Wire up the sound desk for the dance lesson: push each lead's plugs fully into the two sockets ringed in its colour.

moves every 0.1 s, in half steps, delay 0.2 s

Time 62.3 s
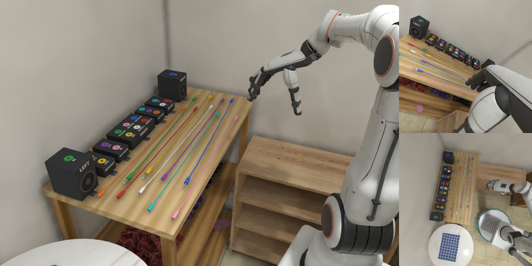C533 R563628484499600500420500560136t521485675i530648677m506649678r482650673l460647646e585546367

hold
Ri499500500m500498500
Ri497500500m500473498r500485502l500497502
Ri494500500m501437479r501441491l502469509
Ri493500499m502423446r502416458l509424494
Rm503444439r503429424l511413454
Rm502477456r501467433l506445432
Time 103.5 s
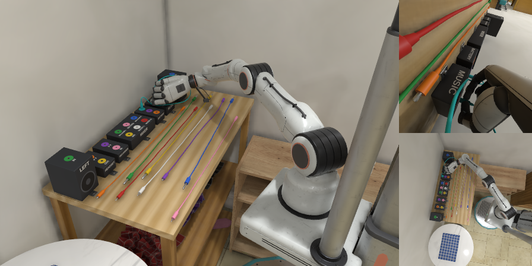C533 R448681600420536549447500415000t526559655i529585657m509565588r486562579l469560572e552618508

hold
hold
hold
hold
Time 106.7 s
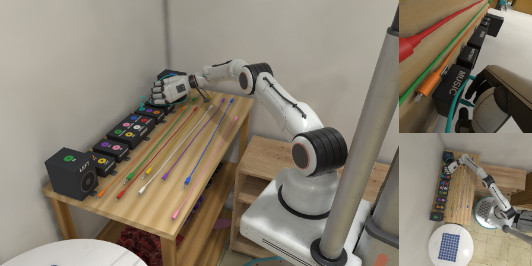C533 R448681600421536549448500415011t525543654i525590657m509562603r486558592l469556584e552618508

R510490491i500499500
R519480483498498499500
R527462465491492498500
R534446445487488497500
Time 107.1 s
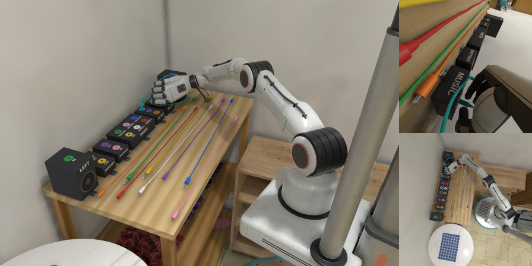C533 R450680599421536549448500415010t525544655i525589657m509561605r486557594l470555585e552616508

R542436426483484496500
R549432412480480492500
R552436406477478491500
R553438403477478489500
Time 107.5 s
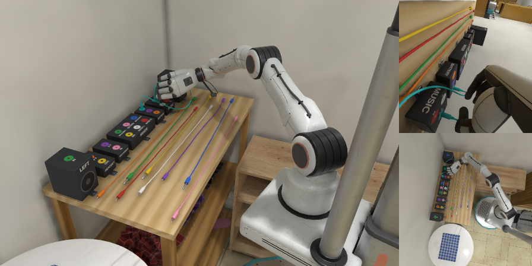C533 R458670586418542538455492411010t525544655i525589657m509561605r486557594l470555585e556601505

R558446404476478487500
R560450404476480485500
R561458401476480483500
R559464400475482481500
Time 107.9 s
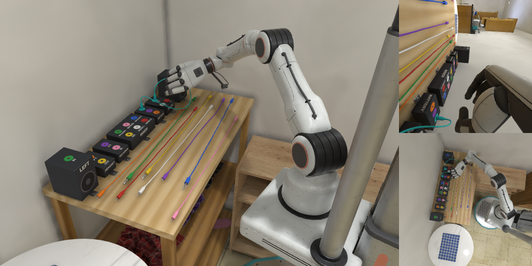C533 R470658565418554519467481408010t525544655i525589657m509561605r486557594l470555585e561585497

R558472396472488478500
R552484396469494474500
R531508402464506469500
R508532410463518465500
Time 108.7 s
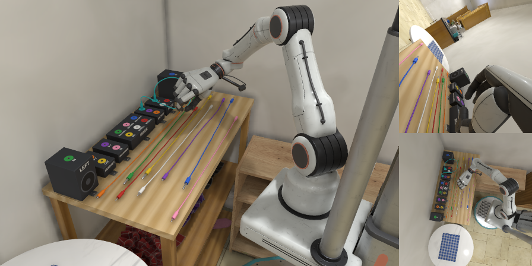C533 R485661523444583492447458426010t525544655i525589657m509561605r486557594l470555585e566564477

R517538397468532458500
R518542399470534460500
R515544404472536461500
R512546409472536461500
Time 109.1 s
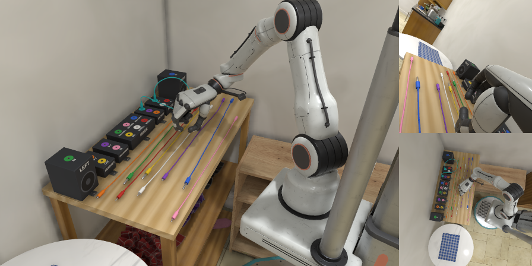C533 R489672502469593481419464454010t525544655i525589657m509561605r486557594l470555585e566557466

R511544413475534465500
R512538421479532470500
R512532429482528475500
R511530440487524478500
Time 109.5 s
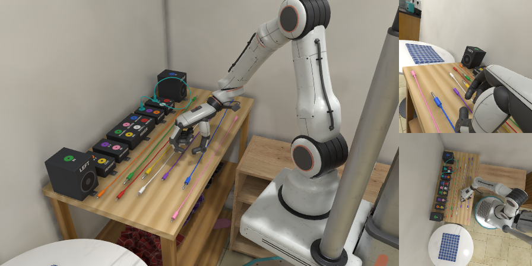C533 R493682482489594467403483484010t525544655i525589657m509561605r486557594l470555585e567553456

R506526454490518484500
R504522464493512489500
R502512481
hold
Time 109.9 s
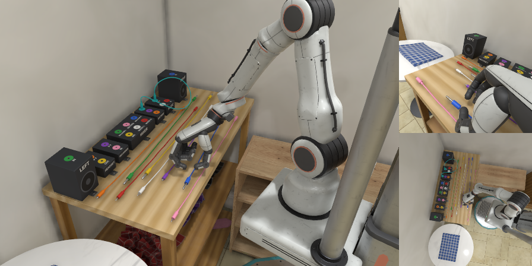C533 R495689470496591459400497502010t525544655i525589657m509561605r486557594l470555585e567551451

R500498502500500500500
hold
hold
R502498500
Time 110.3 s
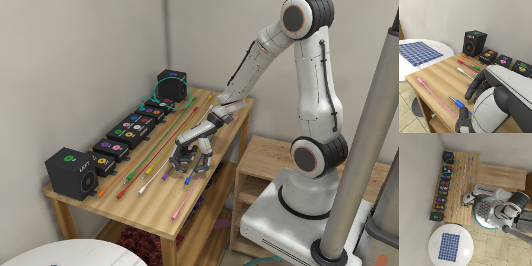C533 R495690468497591458400498503010t525544655i525589657m509561605r486557594l470555585e567551451

hold
hold
R500500502
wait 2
R500500498
R492508485500506500500
R486516477500512500500
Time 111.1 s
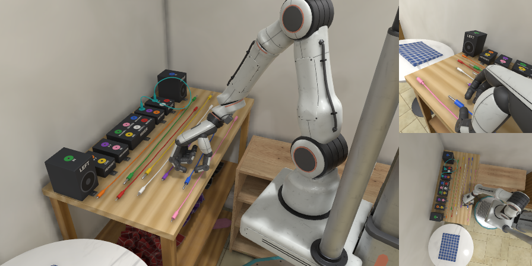C533 R495690469497591458400498503010t525544655i525589657m509561605r486557594l470555585e567551451

R490520482
R496520493
R502520500
R502518500
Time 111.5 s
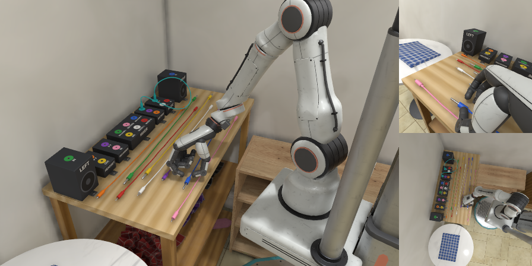C533 R492693465495591458400499508010t525544655i525589657m509561605r486557594l470555585e565551451

R502516500
R502512500
R500506500
hold
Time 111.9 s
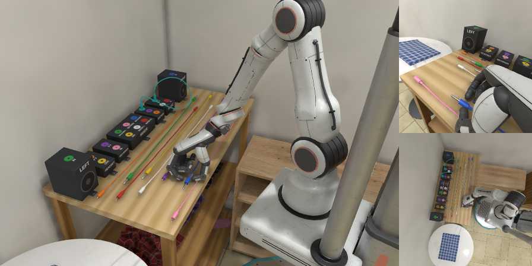C533 R492697465495591458400499508010t525544655i525589657m509561605r486557594l470555585e563553454

hold
Rt499502500i500497500
Rt499505500i500495500
hold
Ri501495500
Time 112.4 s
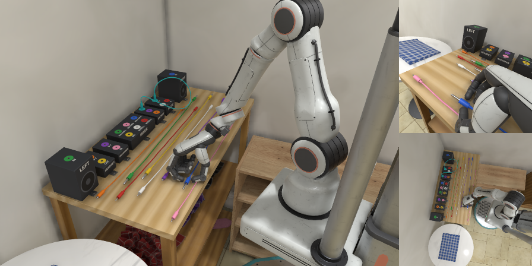C533 R492698465495591458400499508009t525544655i525588657m509561605r486557594l470555585e562553454

Ri501495500
Rt500503500i501495500
Rt499503500i500495500
Rt499500500i500499499
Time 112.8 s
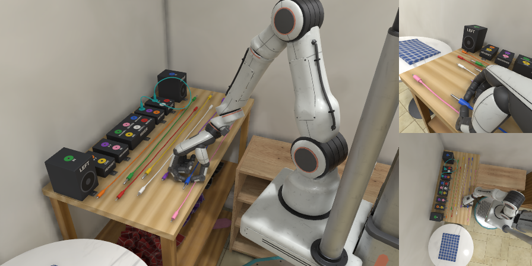C533 R492698465495591458400499508002t525548655i526582657m509561605r486557594l470555585e562553454

Rt500508497i501492496m500500498r500500498l500501498
Rt501516493i503485491m500500495r500500496l501500496
Rt502521490i504480489r500500496l501500496
Rm500500495r500500496l501501496
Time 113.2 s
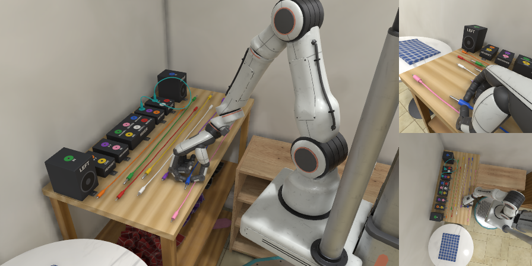C533 R492698465495591458400499508000t525550654i526579656m509561604r486557593l470556584e562553454

Rm500500496r500500496l501501496
Rt503520491m500500496r500500496
Ri504481489m500500496r499501496l500501497
Rm500500496r499501496l500501497
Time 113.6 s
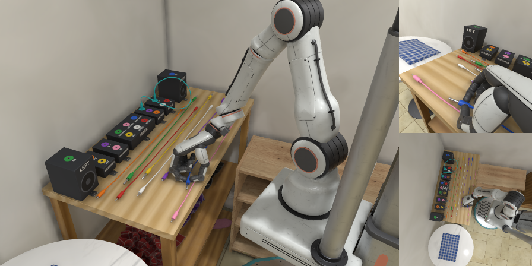C533 R492698465495591458400499508000t524551654i526578656m509562597r486557587l471556579e562553454

Rt503520490m500500496r499501496l500501497
Rm500501496r500501496l500501497
hold
Rm500502498r500502498l500501498
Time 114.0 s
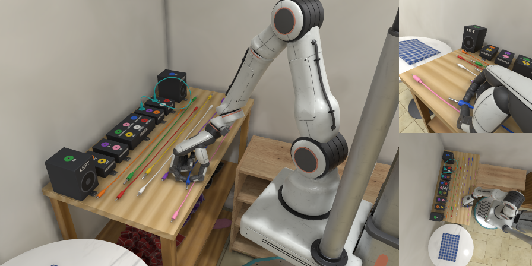C533 R492698465495591458400499508000t524551654i526577656m510562592r486558583l470558575e562553454

hold
R502496500
R499476502500500502500m500500499r499502499l500501499
R494456512503498505500t503519491i504482489
R479446534515492511500t502515493i503486492m500501498r499502498l500501499
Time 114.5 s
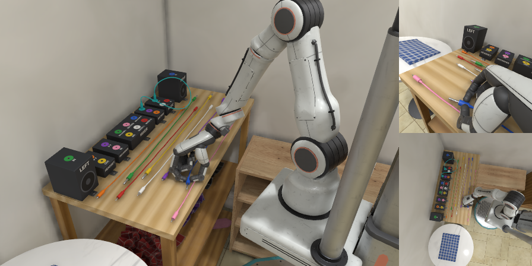C533 R492697465495591458400499508000t524551654i526578656m510564590r486559580l469559573e562553454

R462450556526484516500t502510496i502490495
R446456576534478523500
R440462588539476526500t502512495i501489494
R438462595543476527500t502514494i502487493m500499501
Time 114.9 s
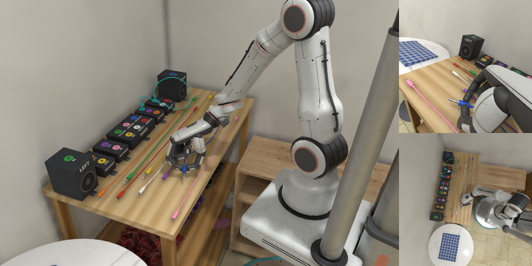C533 R486686475489595471401488499000t524551654i527578657m510565588r485561578l468560572e566551450

R439462592544476529500t503516493i503485491r500500501
R439462592546476528500t503518492i503483490
R439464592545476526500t504520490i504481488l501499501
R439462590545478526500i504480488
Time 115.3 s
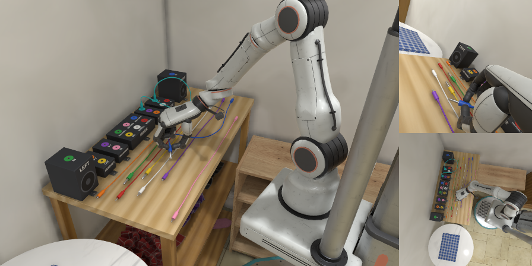C533 R473679494475597495406474477000t523551654i526578657m510564588r485561579l468560572e564553453

R439462592548478528500t504521489
R439466592549478525500
R438472595549480525500
R436478595551480525500
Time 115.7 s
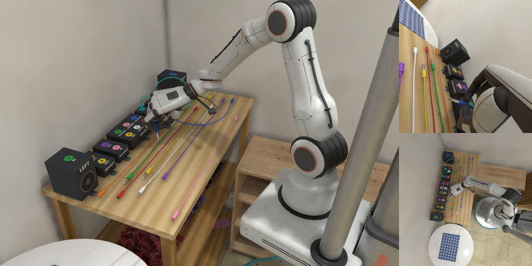C533 R458671515455587520418469451000t523551655i526577657m510564589r485561580l469559572e559556460

R437486593553480525500
R440490586551482523500
R444494579548486520500
R456500566543488517500
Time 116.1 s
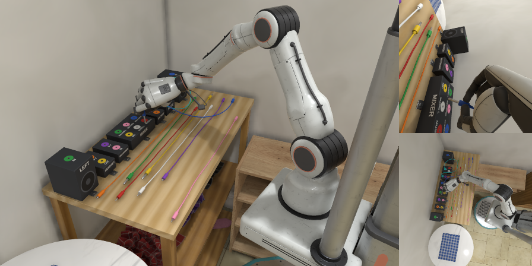C533 R443665537437566541433479429000t523551655i526577657m510564589r485561580l469559572e553564471

R463508554537490516500
R476518536526494513500
R485524522516498508500
R494516510509500504500
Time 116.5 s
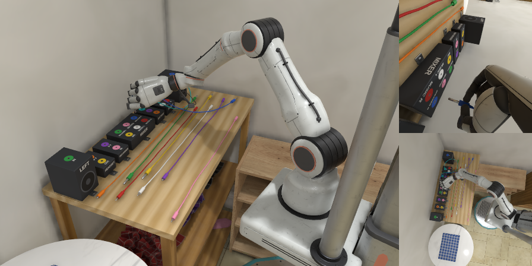C533 R431664553425543551442496418000t523551655i526577657m510564589r485561580l469559572e546575480

Rt504519490i504482489r500500499
hold
Rt503516492i503485491r500501499l500500499
Rt503511495i502489494m500501498r500501498l500501499
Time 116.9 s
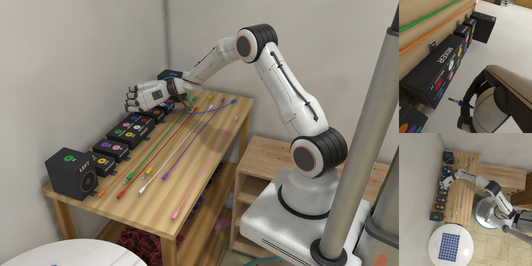C533 R429667556423536553444500417000t523551654i526577657m510564589r485561580l469559572e544579483

Rt503509496i502491495m500501499r500501499
Rl501500500
Rm500500501
hold
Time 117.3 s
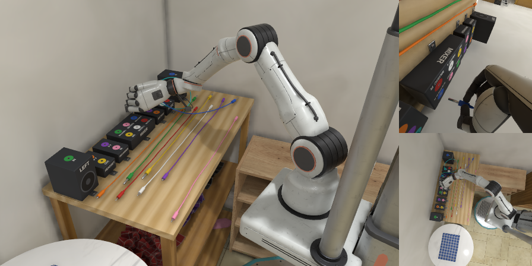C533 R429667556423536553443500418000t524551655i526578657m510565587r486562578l468560571e544578483

R501502498
R503510493
R502518491
R503518493
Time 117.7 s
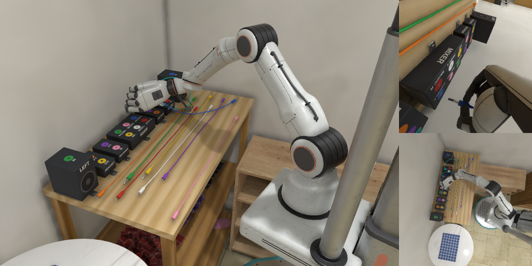C533 R429668556423536553443500418000t524551655i526578657m510565588r486562579l468560571e544579483

R501514498
R502508500
R502506500
R501506498
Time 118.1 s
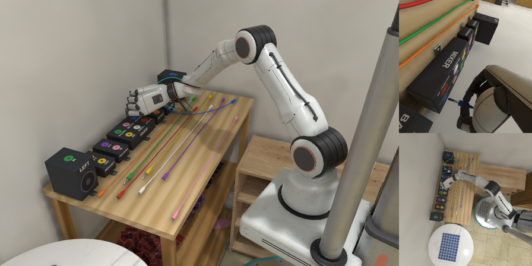C533 R429671555423536553443500418000t524551655i526578657m510565588r486562579l468560571e543580484

R501506498
R501504498
R502504500t502510495m500499501r500499500l501500501
Rt503512494i502488493
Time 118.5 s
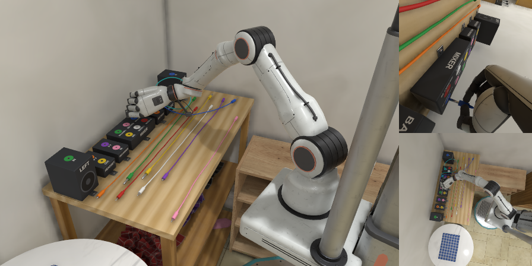C533 R429673555423536553443500418000t524551655i526578657m510565588r486562579l468560571e543581484

Rt503515493i502486492
Rt503517492i503485491
Rt504519491i504483490
R501500498t504521489i504481488
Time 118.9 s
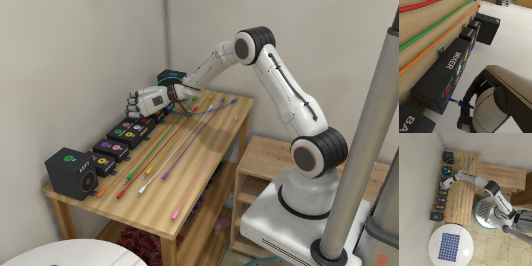C533 R429673555423536553443500418000t523551654i526578657m510564589r486561579l469560572e543581484

R501494498
R502488500
R502482500t504518491i503483490m500501499r499501500
R502482500t503514494i502487493m500501498r499501499l500500499
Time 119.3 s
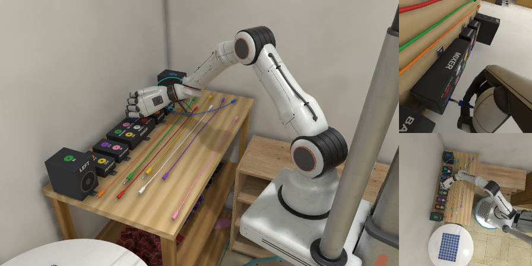C533 R429673555423536553443500418000t523551654i526578657m510564589r486561579l469560572e543581484

Rt503510496i501491495
hold
Rm500500501l501500500
hold
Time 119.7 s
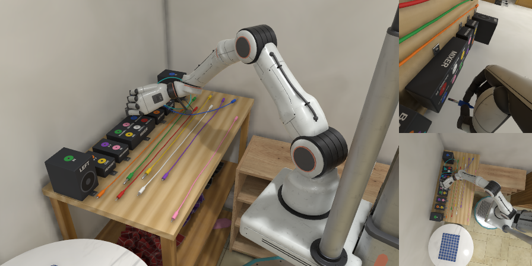C533 R429670555423536553443500418000t524551655i527578657m510565587r485562578l468560571e544579483

hold
R507500496
R510502498
R508504498
R504504499
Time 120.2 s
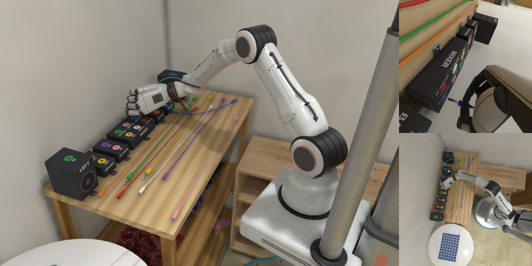C533 R429670555423536553443500418000t524551655i527578657m510565588r485562578l468560571e544579483

R501506498
R502506500
R500506500
R502504500
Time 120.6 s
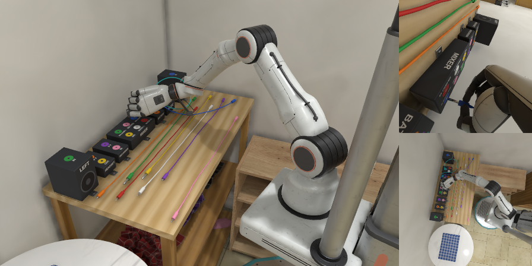C533 R430672555423536553443500418000t524551655i527578657m510565588r485562578l468560571e544580484

R501504498
hold
hold
hold
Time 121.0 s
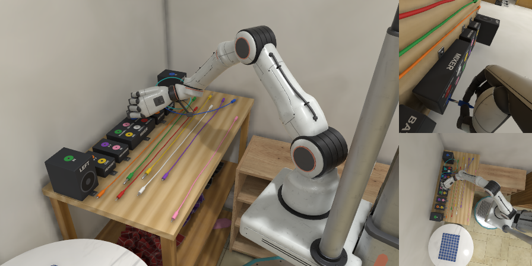C533 R430673555423536553443500418000t524551655i527578657m510565588r485562578l468560571e544580484

R502502501t502512495i501489494m500499501r500500501l501500501
R501504504t503513494i502488493
R500506502i502487493
R502506500
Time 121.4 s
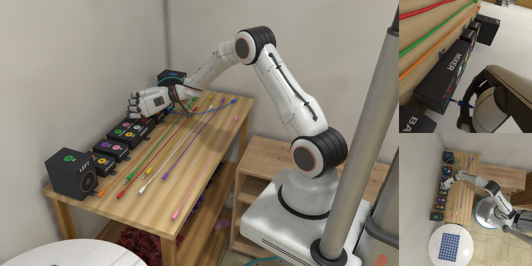C533 R430674555423536553443500418000t524551655i527578657m510564589r485562579l468560571e543581485

R504508499t502516492i502484491
R504510499t502513494i502487493
R502514500t503516492i503485491
R502516500t504519490i504482489
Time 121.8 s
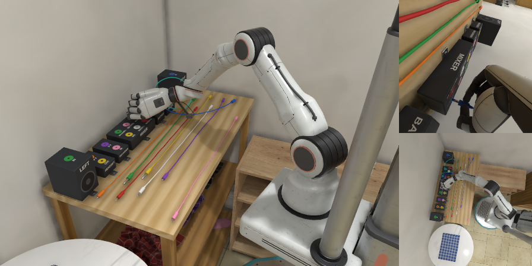C533 R430675555423536553443500418000t524551654i526578657m510564589r485561579l469560572e543582485

R502518500t504521489i503479487
R504518499t504524487i503477484
R504518499t506526485i506475483
R504522499t506527484i506474482
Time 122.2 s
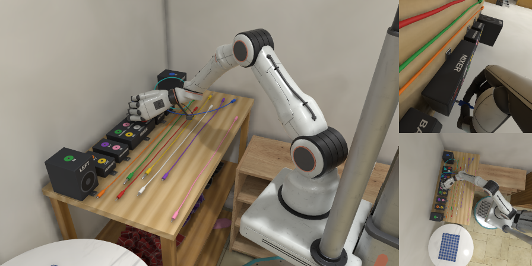C533 R430677555423536553443500417000t523551654i526578657m510564589r485561579l469560572e542583486

R504526499
R504530499t506527485
R504528499
R503524497
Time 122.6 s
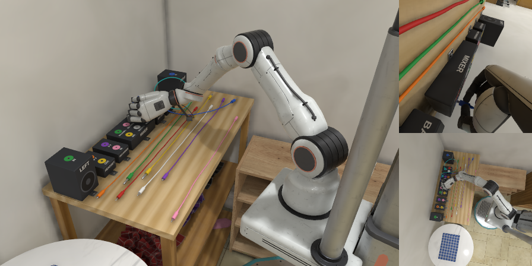C533 R430679555423536553443500417000t523552654i526578657m510564589r485561579l469560572e542584487

hold
hold
R503512497
R503502497
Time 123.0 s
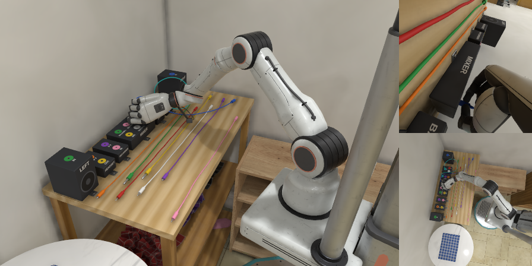C533 R430681555423535553443500418000t522552654i526578657m510564589r485561579l469560572e542585487

R503498497
R503496497
hold
hold
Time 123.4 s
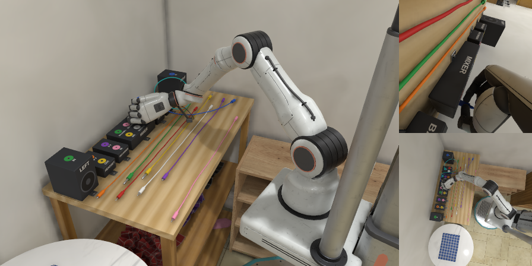C533 R430681555423536553443500418000t523552654i526578657m510564589r485561579l469560572e542585487

R502498500t503515493i503486492
Rt499500500i500499500l500500501
R502500500t500499500i500501500l500500501
R503498497t500498500i500502500l501500500
R516486490498500499500t501498499i500502499l501500500
R533472482495502497500t500497499i499502499
R550454478488506494500t500492500i498509500m500499506r500497504l501497503
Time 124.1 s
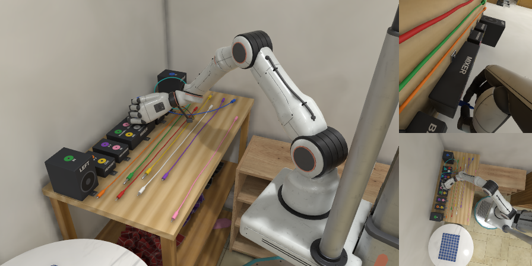C533 R430680555423536553443500418001t523550655i526580658m510564589r485562580l468560573e542584487

R562446475479508490500t501493501i499510500m499499508r500498504l500499505
R578442474468514487500t501496501m499499508r500497509l500499506
R589446475461522482500m499500508r500499506l501499503
R589454485459532483500m500499508r500499503l502497505
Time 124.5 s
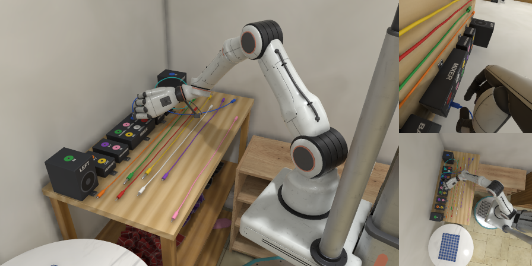C533 R440673551427544552440495420011t523543655i525588657m509563594r486559583l469558575e549574481

R586466500457542483500m500499505r500500503l502498505
R572484520458548487500m500500503r500500503l501498504
R559494540461552493500r500500503l500500503
R549504550466554496500m500500502r500500503
